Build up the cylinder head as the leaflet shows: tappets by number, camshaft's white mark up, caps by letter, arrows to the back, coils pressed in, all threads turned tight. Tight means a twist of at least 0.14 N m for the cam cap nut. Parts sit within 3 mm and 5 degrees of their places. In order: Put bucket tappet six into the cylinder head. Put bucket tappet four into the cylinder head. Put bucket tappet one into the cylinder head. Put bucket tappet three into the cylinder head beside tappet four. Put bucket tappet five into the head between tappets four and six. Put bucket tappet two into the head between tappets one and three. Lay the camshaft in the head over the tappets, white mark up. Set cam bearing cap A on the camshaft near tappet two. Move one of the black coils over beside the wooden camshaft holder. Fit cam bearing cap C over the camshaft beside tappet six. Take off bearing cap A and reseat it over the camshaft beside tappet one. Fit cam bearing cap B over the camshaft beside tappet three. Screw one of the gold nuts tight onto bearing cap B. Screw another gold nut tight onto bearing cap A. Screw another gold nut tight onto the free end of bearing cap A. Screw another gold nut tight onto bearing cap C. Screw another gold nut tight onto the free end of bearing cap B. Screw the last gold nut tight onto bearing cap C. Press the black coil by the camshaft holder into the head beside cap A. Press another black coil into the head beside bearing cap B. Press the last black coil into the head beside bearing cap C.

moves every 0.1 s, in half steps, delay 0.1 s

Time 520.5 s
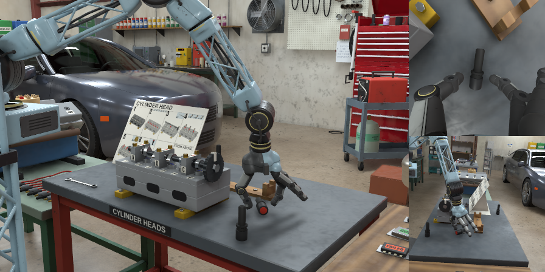C512 R545622572506598520599492512056t500459676i530625657m500538678r470624657e469463558

R504500483550496506500e514544376
R503502481552496507500e513558389
R503504481554496506500e511574383
R501504482556496505500e506588377
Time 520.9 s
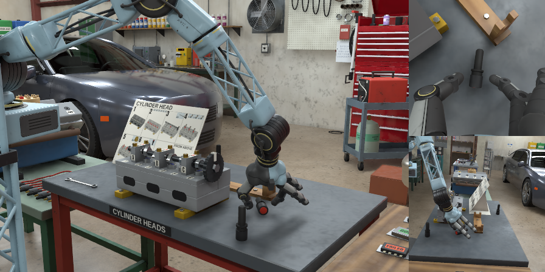C512 R546623569500586552599492512056t500459676i530625657m500538678r470624657e472471534

R501502482550498506500
R501504487538498504500
R502504495522500502500
R501504497
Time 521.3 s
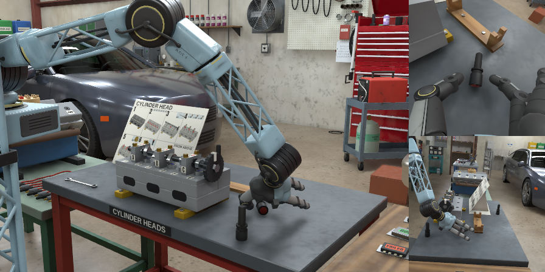C512 R546623567497566575599492512056t500459676i530625657m500538678r470624657e473487514

hold
R498500501502500499500
hold
hold
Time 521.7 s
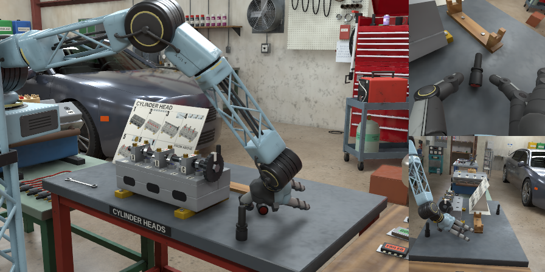C512 R546623567497564577599491511056t500459676i530625657m500538678r470624657e473490512

hold
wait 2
R499504503500504500500
R500508504500508500500
R500510504500510500500
